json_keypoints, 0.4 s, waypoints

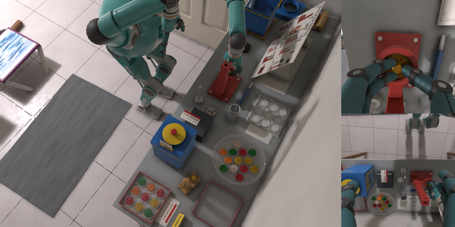R 336 -283 448, 0 0 -100, 0 100 0, 126, tips 0 -75 146, 12 74 147, -12 74 147. L 550 -81 105, 0 0 -100, 100 -7 0, 7, tips 0 14 145, 12 -11 146, -12 -8 146. Base. Camera 730 -982 1440, -22 38 -90, 88 47 -2
{"right": {"points": [336.0, -283.1, 567.5, 336.0, -356.1, 447.5, 336.1, -210.0, 447.5], "thumb": [0.0, -74.9, 145.6], "index": [11.5, 73.6, 146.7], "middle": [-11.5, 73.6, 146.7]}, "left": {"points": [550.1, -81.3, 225.4, 563.7, -81.7, 105.4, 536.7, -79.9, 105.4], "thumb": [0.0, 14.4, 145.0], "index": [11.5, -11.5, 146.4], "middle": [-11.5, -8.0, 146.1]}, "base": [0.0, 0.0, 0.000]}

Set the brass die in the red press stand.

{"right": {"points": [336.2, -283.1, 567.6, 336.2, -356.1, 447.5, 336.4, -210.0, 447.6]}, "left": {"points": [550.4, -81.3, 224.5, 569.3, -81.9, 104.5, 531.5, -79.4, 104.5], "thumb": [0.0, 19.7, 144.7], "index": [11.5, -17.3, 146.2], "middle": [-11.5, -14.0, 146.0]}}
